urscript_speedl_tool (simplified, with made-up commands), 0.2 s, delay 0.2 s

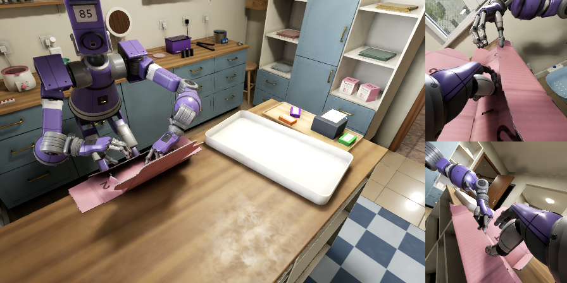R -325 613 715, 61 79 8, 78 -61 9, 57, tips 17 13 124, 21 84 126, 4 85 125, -12 85 122. L -198 688 770, -13 98 -17, 61 21 77, 0, tips 33 -78 94, 28 -110 122, 6 -40 64, -10 -38 59. Base. Camera 685, 2 60 80, 100 -3 0

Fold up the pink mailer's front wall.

right: speedl(in_tool([0.018, 0.001, -0.027, 0.03, 0.00, -0.02]), a=5)
right: rq_move(104)
right: set_thumb([-0.005, -0.018, 0.001])
right: set_index([0.000, 0.009, 0.000])
right: set_middle([0.000, 0.012, 0.004])
right: set_ring([0.000, 0.015, 0.000])
left: speedl(in_tool([0.000, 0.000, 0.000, 0.00, 0.00, 0.00]), a=5)
left: rq_move(255)
left: set_thumb([0.000, 0.000, 0.000])
left: set_index([0.000, 0.000, 0.000])
left: set_middle([0.000, 0.000, 0.000])
left: set_ring([0.000, 0.000, 0.000])
set_base([0.000, 0.000, 0.00])
